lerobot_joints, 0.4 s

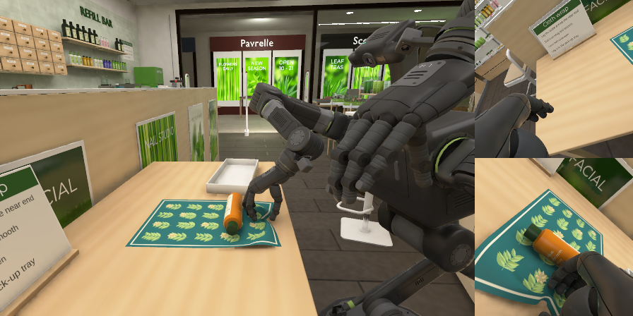R joints 128 16 -108 120 -110 87 -61, 466 -18 15, 0 0 -100, 97 -25 0, 32, tips 15 23 124, 21 70 125, 3 70 125, -13 71 122, -27 73 109. L joints 148 75 -87 116 95 -97 41, 428 340 239, 0 0 -100, -100 0 0, 96, tips 15 12 123, 21 -106 124, 4 -106 125, -13 -107 122, -28 -104 102. Torso joints 127. Base. Camera 649 594 350, -18 -95 -26, -98 19 -1
{"right_j1.pos": 127.7, "right_j2.pos": 15.9, "right_j3.pos": -107.6, "right_j4.pos": 119.8, "right_j5.pos": -109.6, "right_j6.pos": 86.7, "right_j7.pos": -60.7, "right_grip.pos": 34, "right_thumb_x.pos": 15.2, "right_thumb_y.pos": 22.8, "right_thumb_z.pos": 124.2, "right_index_x.pos": 21.2, "right_index_y.pos": 69.8, "right_index_z.pos": 125.3, "right_middle_x.pos": 3.5, "right_middle_y.pos": 70.2, "right_middle_z.pos": 125.3, "right_ring_x.pos": -12.6, "right_ring_y.pos": 70.7, "right_ring_z.pos": 121.7, "right_little_x.pos": -27.4, "right_little_y.pos": 72.7, "right_little_z.pos": 109.3, "left_j1.pos": 148.3, "left_j2.pos": 75.4, "left_j3.pos": -87.4, "left_j4.pos": 116.1, "left_j5.pos": 95.4, "left_j6.pos": -97.3, "left_j7.pos": 41.1, "left_grip.pos": 100, "left_thumb_x.pos": 15.0, "left_thumb_y.pos": 12.0, "left_thumb_z.pos": 123.1, "left_index_x.pos": 21.1, "left_index_y.pos": -105.7, "left_index_z.pos": 124.2, "left_middle_x.pos": 4.0, "left_middle_y.pos": -106.2, "left_middle_z.pos": 125.3, "left_ring_x.pos": -12.5, "left_ring_y.pos": -106.9, "left_ring_z.pos": 121.5, "left_little_x.pos": -28.1, "left_little_y.pos": -104.4, "left_little_z.pos": 102.2, "t1.pos": 126.8, "forward.pos": 0.0, "left.pos": 0.0, "turn_left.pos": 0.0}

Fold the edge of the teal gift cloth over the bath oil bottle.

{"right_j1.pos": 127.4, "right_j2.pos": 16.1, "right_j3.pos": -107.8, "right_j4.pos": 119.4, "right_j5.pos": -109.7, "right_j6.pos": 86.2, "right_j7.pos": -61.2, "right_grip.pos": 15, "right_thumb_x.pos": 15.1, "right_thumb_y.pos": 27.8, "right_thumb_z.pos": 124.2, "right_index_x.pos": 21.1, "right_index_y.pos": 65.8, "right_index_z.pos": 125.1, "right_middle_x.pos": 4.4, "right_middle_y.pos": 64.9, "right_middle_z.pos": 125.0, "right_ring_x.pos": -12.6, "right_ring_y.pos": 65.5, "right_ring_z.pos": 121.7, "right_little_x.pos": -27.4, "right_little_y.pos": 67.7, "right_little_z.pos": 109.3, "left_j1.pos": 148.3, "left_j2.pos": 75.3, "left_j3.pos": -87.4, "left_j4.pos": 115.9, "left_j5.pos": 95.4, "left_j6.pos": -97.3, "left_j7.pos": 41.1, "left_grip.pos": 100, "left_thumb_x.pos": 15.0, "left_thumb_y.pos": 12.0, "left_thumb_z.pos": 123.1, "left_index_x.pos": 21.1, "left_index_y.pos": -105.7, "left_index_z.pos": 124.2, "left_middle_x.pos": 4.0, "left_middle_y.pos": -106.2, "left_middle_z.pos": 125.3, "left_ring_x.pos": -12.5, "left_ring_y.pos": -106.9, "left_ring_z.pos": 121.5, "left_little_x.pos": -28.1, "left_little_y.pos": -104.4, "left_little_z.pos": 102.2, "t1.pos": 126.4, "forward.pos": 0.0, "left.pos": -0.1, "turn_left.pos": 0.0}
